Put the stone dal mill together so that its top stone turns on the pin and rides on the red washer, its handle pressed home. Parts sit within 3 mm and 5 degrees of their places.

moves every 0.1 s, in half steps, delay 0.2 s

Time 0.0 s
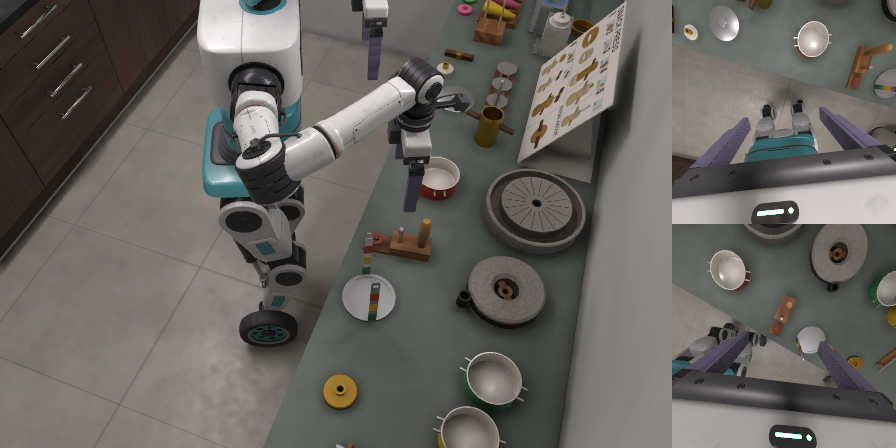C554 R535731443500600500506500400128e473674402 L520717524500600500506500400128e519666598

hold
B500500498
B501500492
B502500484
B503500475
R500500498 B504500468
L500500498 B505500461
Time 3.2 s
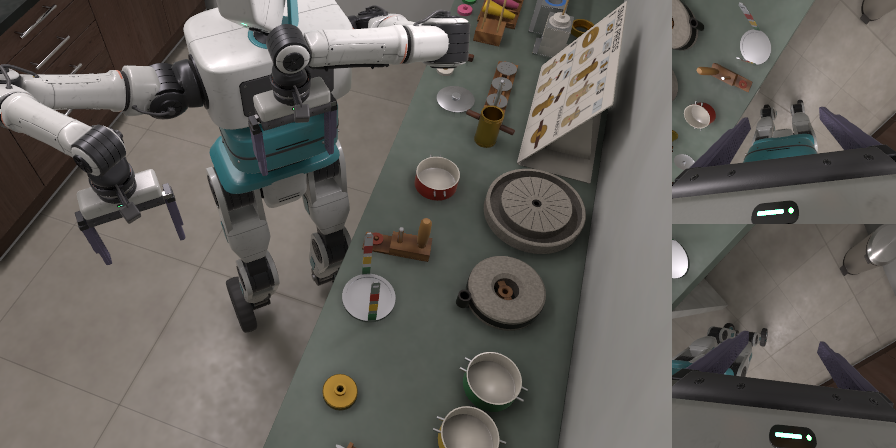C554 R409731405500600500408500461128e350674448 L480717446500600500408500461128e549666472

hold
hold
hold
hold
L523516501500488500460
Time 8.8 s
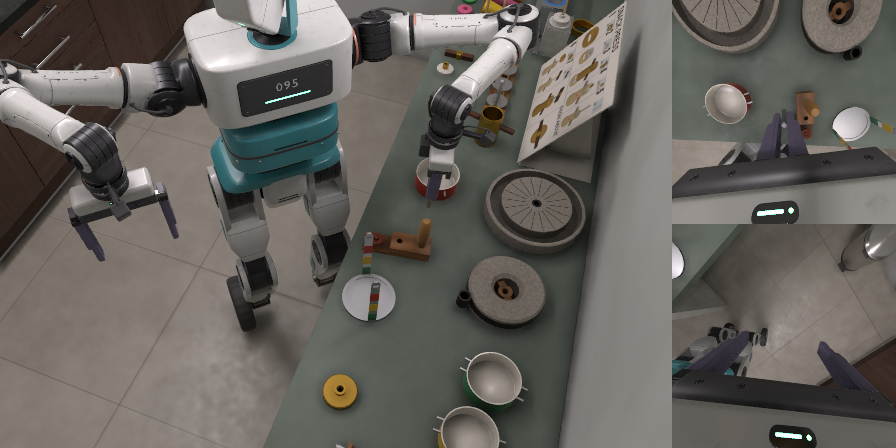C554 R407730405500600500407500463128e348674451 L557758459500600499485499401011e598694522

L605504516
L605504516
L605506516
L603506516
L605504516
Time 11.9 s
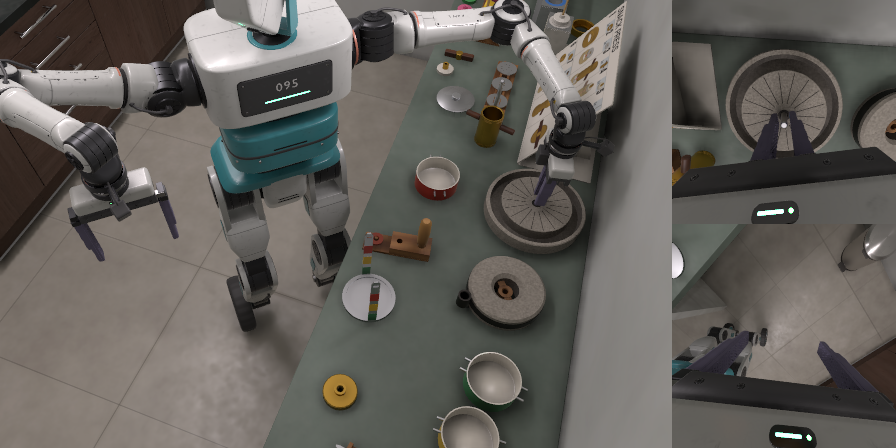C554 R407730405500600500407500463128e348674451 L623778470500600500485500401020e599704541

hold
hold
L500484500
L500454500
L489430497
L469422493
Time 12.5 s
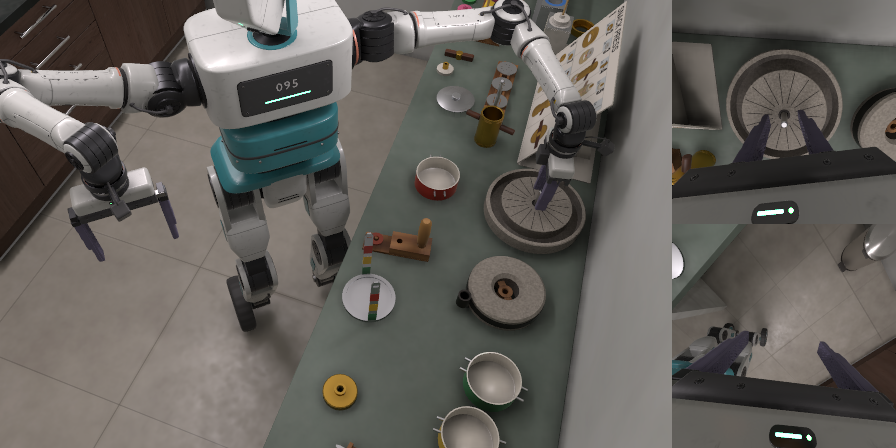C554 R407730405500600500407500463128e348674451 L623777470500600500485500401051e599704541

L443436487
L417464481
L402484478
L398490477500500502500e501488485
L396490480e501484479
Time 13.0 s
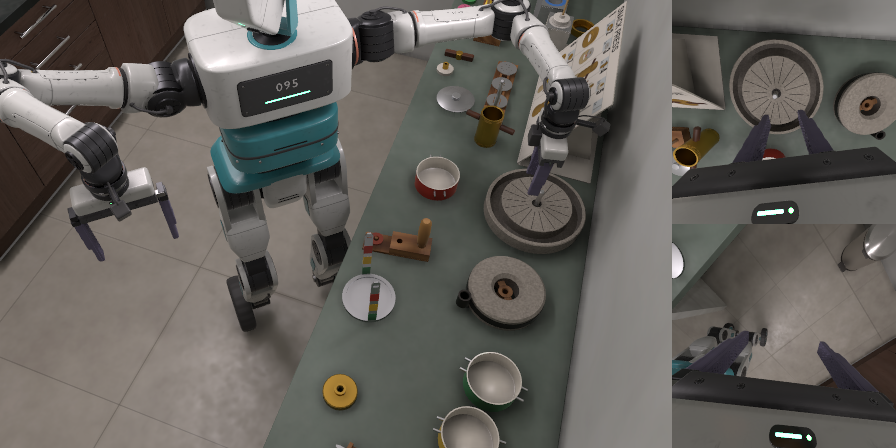C554 R407730405500600500407500463128e348674451 L611760467501600500485500401051e599702541

L396488478e501482471
L396490478
L398490477
L398490477
L398488477
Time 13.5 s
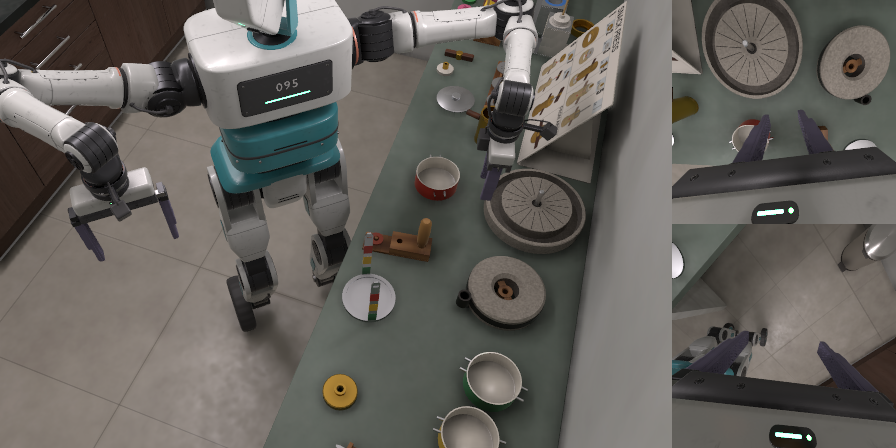C554 R407731405499600500407500463128e348674451 L582757461501600500485500401051e599698534

L398488477
L398490477e486468431
L398500477
L402514478
L411536480
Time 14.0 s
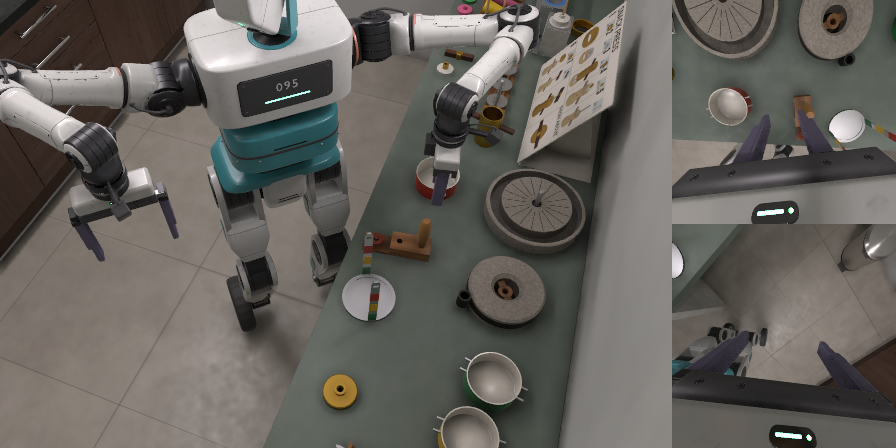C554 R407730405499600500407500463128e348674451 L554754455501600500485500401051e597691516

L426556483
L441572487
L454580490e480524451
L463576492e482526459
L472562494e487524470
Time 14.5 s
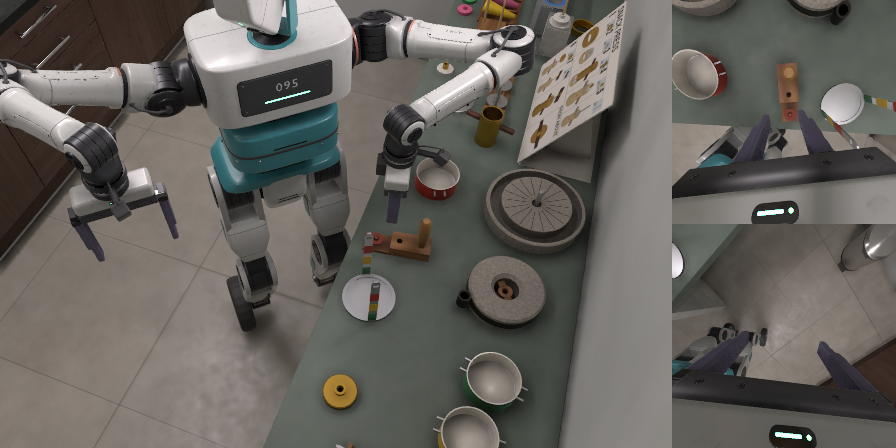C554 R407731405499600500407500463128e348674451 L531766450501600500485501401051e590691495

L483542496
hold
hold
hold
L500500500
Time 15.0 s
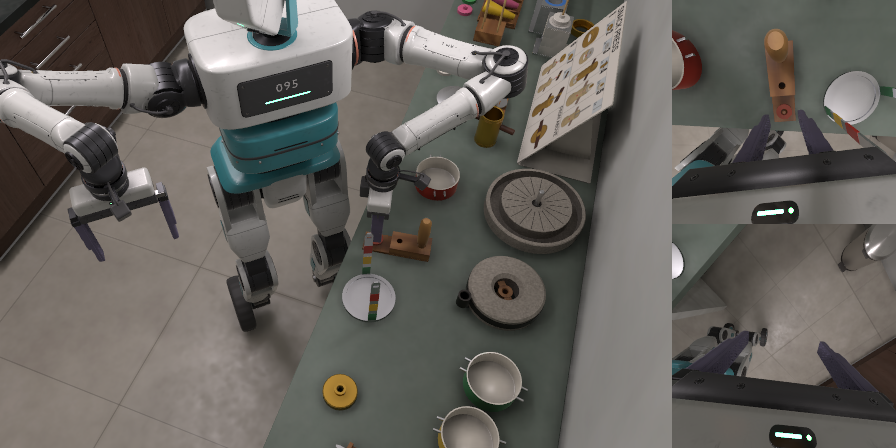C554 R407730405500600500407500463128e348674451 L525780449500600500485500401051e587696488

L500514500
L500540500
L500550500
L500544500
L500530500
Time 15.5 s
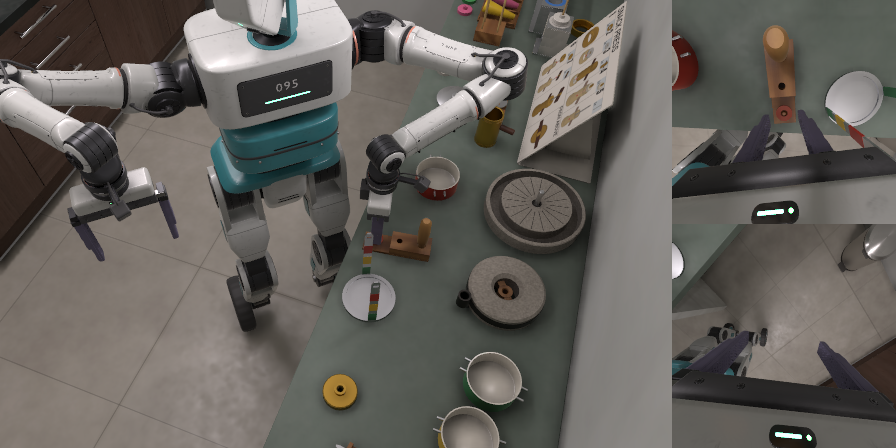C554 R407730405500600500407500463128e348674451 L525784449500600500485500401051e587698487

L500514498
hold
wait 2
L500498502500500500460
L500498500500500500460
L500500500500500500460
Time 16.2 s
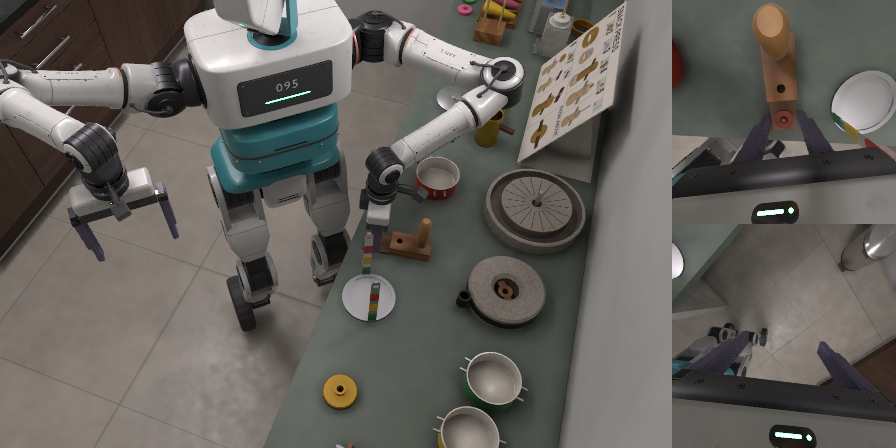C554 R407730405500600500407500463128e348674451 L525791449500600500485500401051e586702486

hold
hold
L500500500500500500467
hold
hold
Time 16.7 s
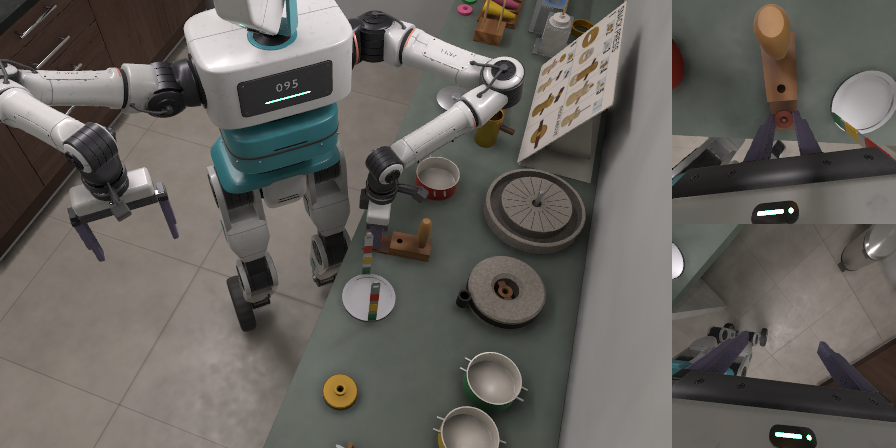C554 R407730405500600500407500463128e348674451 L525791449500600500485500401033e586702486

L500486500
L500462500
L500434500
L500410500
L507398502e503446520
L522398505e508448531
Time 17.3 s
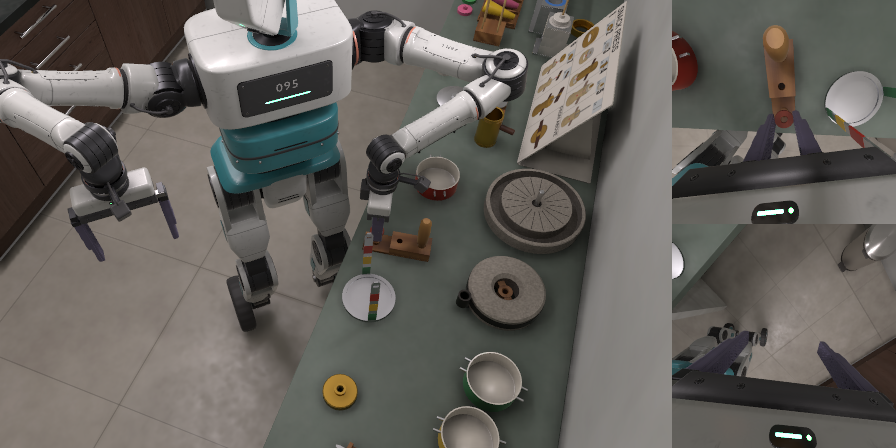C554 R407730405500600500407500463128e348674451 L525780449500600500485500401033e587698488

L546416510
L576444517
L597472520
L604494522
L607504524
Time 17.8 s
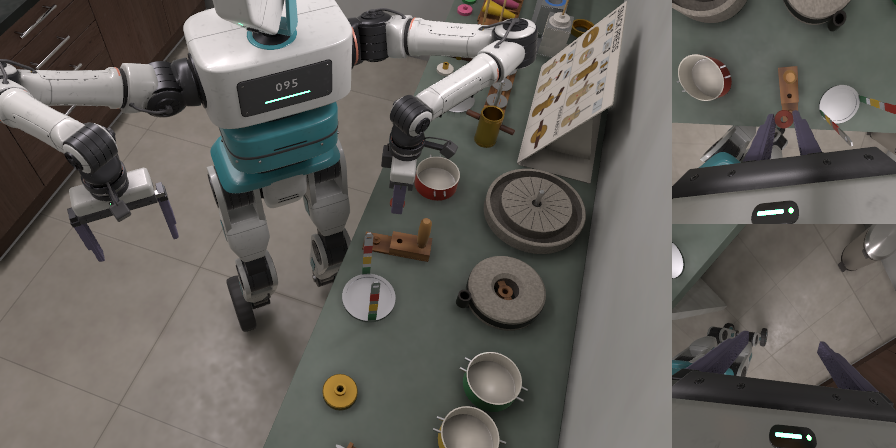C554 R406731405500600500407500463128e348674451 L538758451499600500484500401033e592689500

L607508524
L606508522e512516573
L607508524
L606506522
L606506522
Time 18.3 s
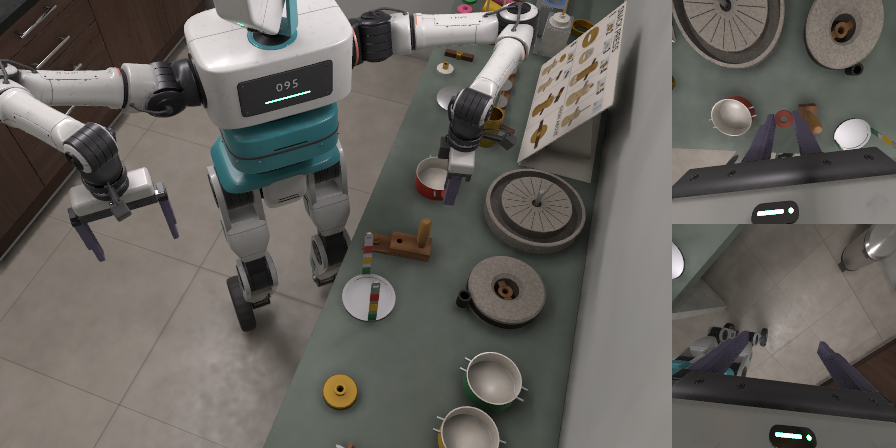C554 R407731405500600500407500463128e348674451 L567759458499600500485500401033e599695524

L607506524
L607506524
L606506522
L606506522
L604508522
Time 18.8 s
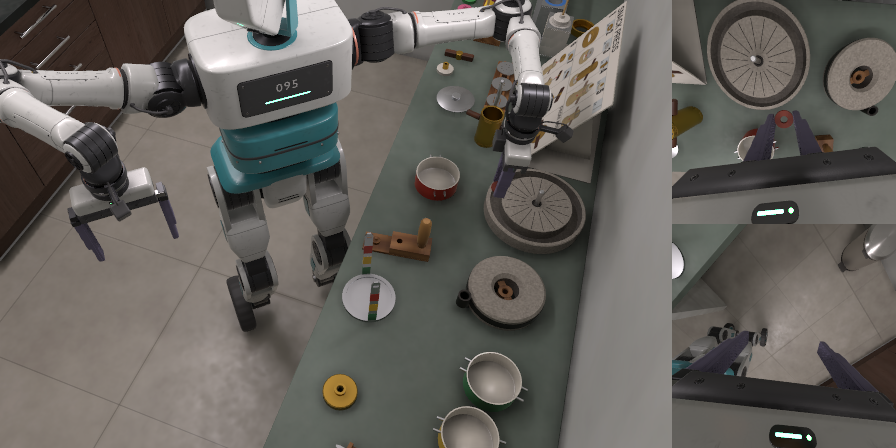C554 R407730405500600500407500463128e348674452 L597761464499600500485500401033e599701538

L604512520
L582524515e500498498
L543540508e500498500
L515536503
L504518499
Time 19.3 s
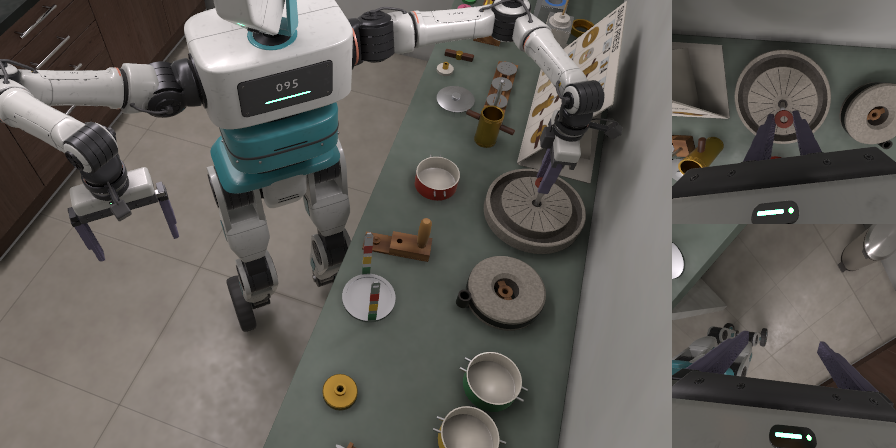C554 R407730405500600500407500463128e348674451 L621764469499600500485500401033e599702541

hold
hold
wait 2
L498504500
L498510500
L500518500
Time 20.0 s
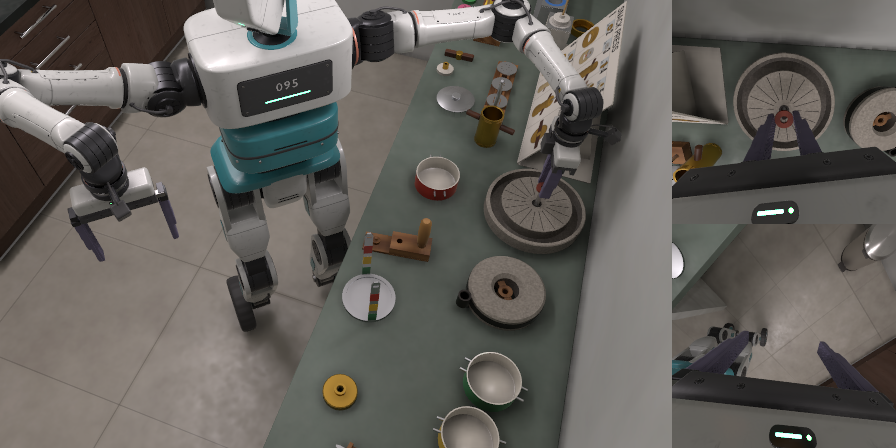C554 R407731405500600500407500463128e348674451 L623769470500600500485500401033e599702541

L500526500
L500540500
L500550500
L500544500
L500532500
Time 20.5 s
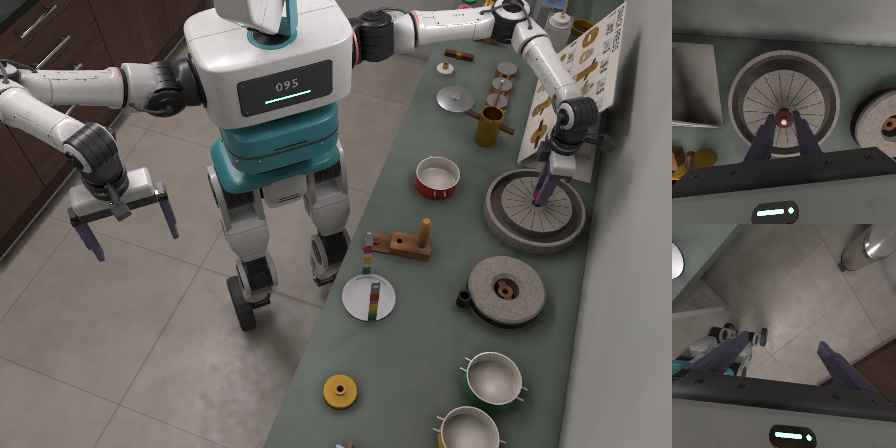C554 R407730405500600500407500463128e348674451 L623777470500600500485500401033e599703541

L500516500
hold
hold
L500502500500500500511
hold
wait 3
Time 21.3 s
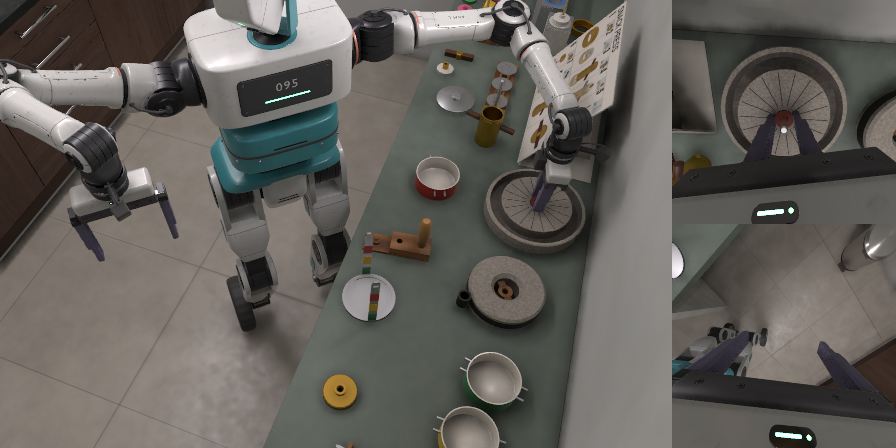C554 R406730405500600500407500463128e348674451 L623782470500600500485500401033e599705540

hold
L500496498
L500472498
L500444498
L496424491
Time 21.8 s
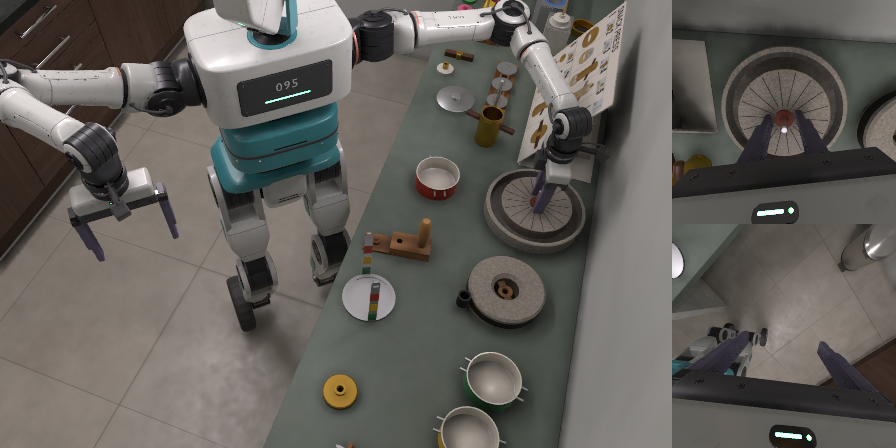C554 R407731405500600500407500463128e348674451 L623782470500600500485500401044e599705540

L490420478
L477450448
L462486421e502476432
L458506409e499478420
L458508409
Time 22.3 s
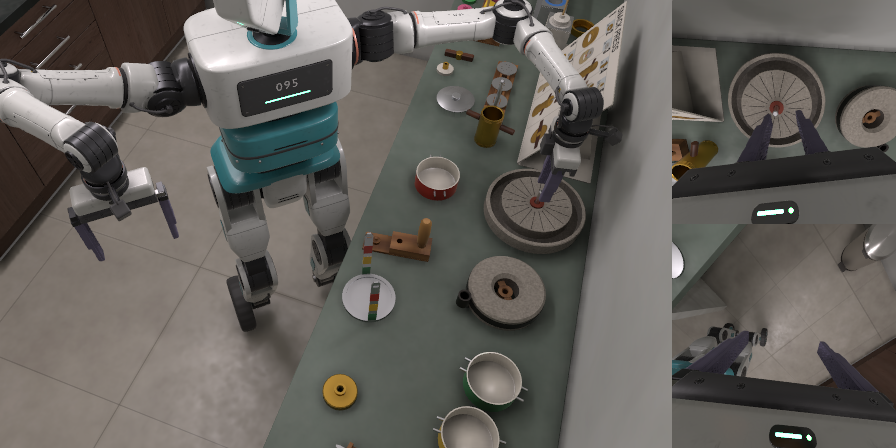C554 R407730406500600500407500463128e348674451 L620765464500600500485500401044e600701536

L456510410
L458508409
L458508409
L461508415
L469506431
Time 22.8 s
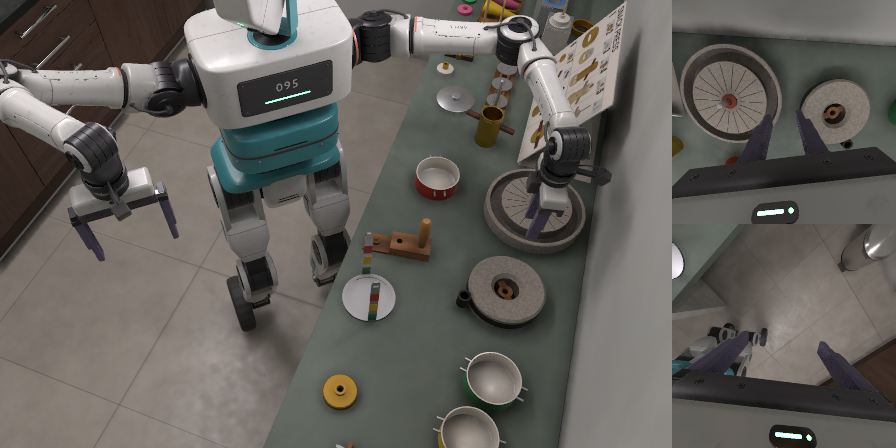C554 R407730405500600500407500463128e348674451 L608767438500600501485501401044e597698512

L476504450
L488502474
hold
L500500500
L500500500
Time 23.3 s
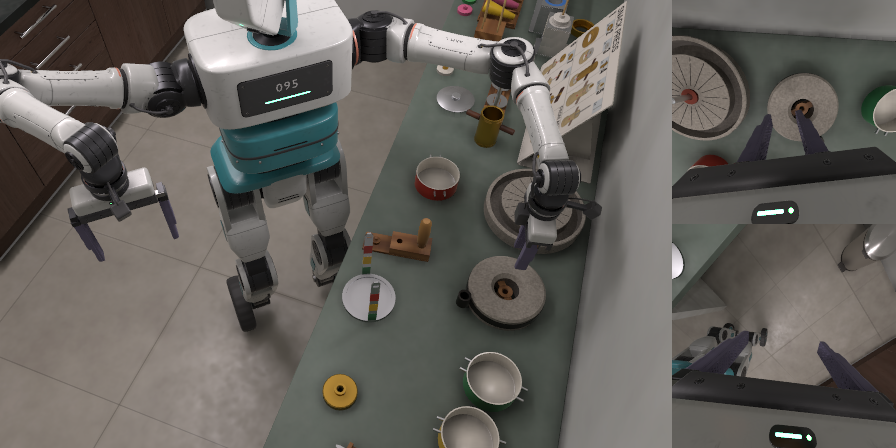C554 R407731405500600500407500463128e348674451 L600769422500600501485501401044e592698496

L500502498500500500474
L495508489
L491516480
L488518476
L488518476
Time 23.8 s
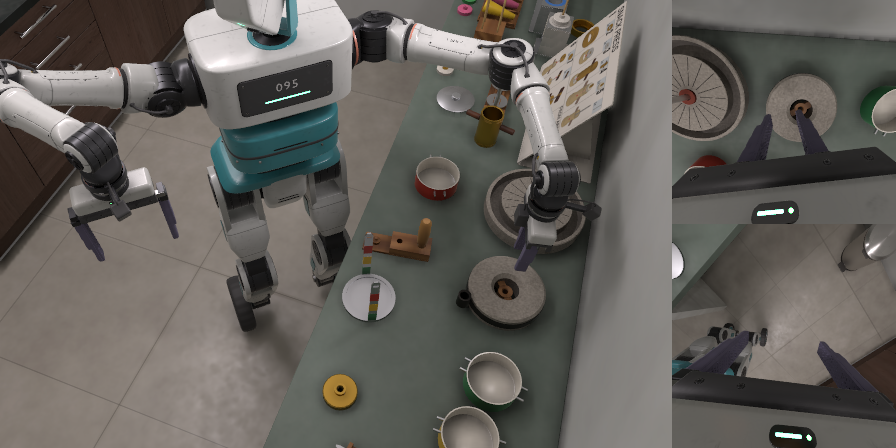C554 R407730405500600500407500463128e348674451 L600769421500600500485500401044e591698495

L490520474
L490522476
L491524480
L492526485
L496530493
